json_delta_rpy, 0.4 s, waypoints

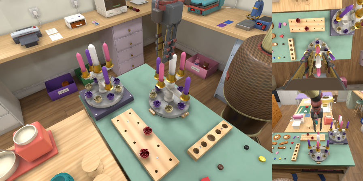R 536 293 320, 1 1 -100, 78 -63 1, 33. Camera 468 812 639, 25 -67 -70, -96 -28 -7

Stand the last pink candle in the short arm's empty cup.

{"arm": {"position": {"x": -38.2, "y": -20.5, "z": 39.2}, "rotation": {"roll": -0.2, "pitch": 0.3, "yaw": 0.0}}}
